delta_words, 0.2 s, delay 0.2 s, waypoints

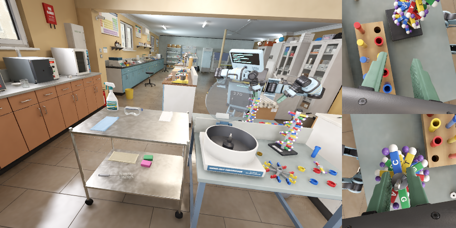R 794 334 1254, 38 93 -2, -5 0 -100, 23. L 932 327 1150, -43 87 25, 48 -1 88, 36. Base. Camera 618, 2 40 92, 100 -6 0

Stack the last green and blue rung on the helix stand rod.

R down 1 near 1 tipaway 0 open 13 L left 1 tipaway 0 B500500500
